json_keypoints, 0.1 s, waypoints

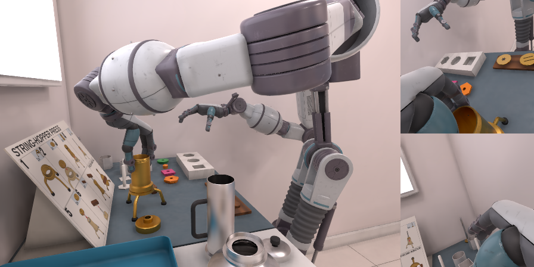R 472 -79 1030, 38 76 -53, 92 -25 30, 119, tips 21 -14 152, 30 130 154, 6 130 155. L 561 352 969, 1 0 -100, 23 97 0, 47, tips 20 -22 153, 31 -92 154, 6 -88 154. Base. Camera 261 1010 1192, 16 -97 -19, -99 -17 -1
{"right": {"points": [426.8, -170.7, 1092.7, 408.2, -62.0, 1008.6, 536.1, -96.5, 1050.6], "thumb": [21.3, -13.6, 151.9], "index": [29.9, 129.6, 153.6], "middle": [5.8, 130.3, 154.5]}, "left": {"points": [560.0, 352.5, 1089.2, 569.0, 384.7, 969.1, 553.5, 319.3, 969.2], "thumb": [20.5, -22.4, 152.9], "index": [31.2, -92.0, 154.4], "middle": [6.0, -87.9, 154.0]}, "base": [0.0, 0.0, 0.000]}

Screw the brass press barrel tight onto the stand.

{"right": {"points": [427.4, -171.3, 1093.3, 409.3, -62.0, 1009.8, 537.1, -97.6, 1051.2], "thumb": [21.2, -13.5, 151.9], "index": [30.0, 129.5, 153.6], "middle": [5.7, 130.2, 154.5]}, "left": {"points": [560.6, 351.6, 1086.8, 579.3, 370.6, 966.8, 540.8, 333.6, 966.8], "thumb": [24.5, -58.7, 143.1], "index": [29.8, -65.0, 147.3], "middle": [6.6, -75.0, 150.0]}, "base": [-0.9, 0.1, 0.000]}
